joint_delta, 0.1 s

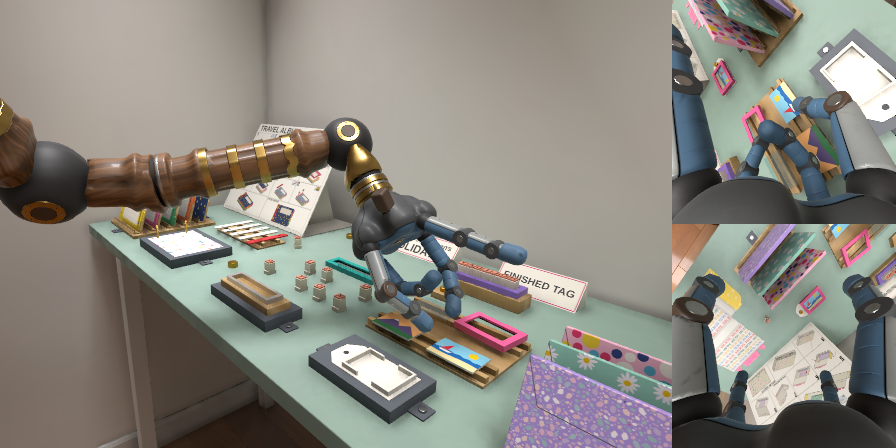R joints 48 56 -54 101 64 -116 33, 711 -307 261, 8 19 -98, 100 1 9, 195, tips 0 -110 179, 109 0 179, 0 109 179, -109 0 179. L joints 42 42 -70 88 76 -79 30, 702 39 63, -2 -67 -74, -100 2 0, 41, tips 0 30 179, 144 0 160, 0 -30 179, 24 0 130. Torso joints 388. Camera 239 -250 329, 66 70 -27, 73 -68 2

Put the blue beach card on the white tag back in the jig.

L484493500491489515503499t500500500i502500498m500500500r500500500
